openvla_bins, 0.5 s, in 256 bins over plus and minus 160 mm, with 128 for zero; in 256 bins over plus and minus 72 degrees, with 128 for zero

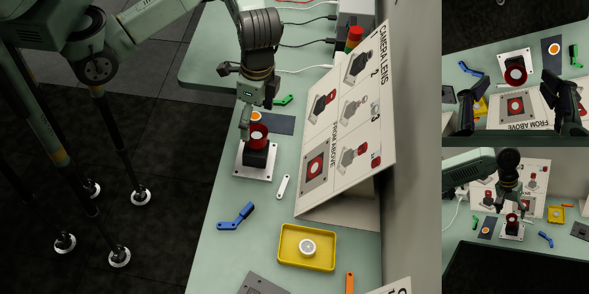R 76 -63 930, 4 61 79, 43 -73 54, 95. Base. Camera 866, -4 -60 -80

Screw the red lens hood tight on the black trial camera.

84 92 107 128 128 128 255 128 128 128
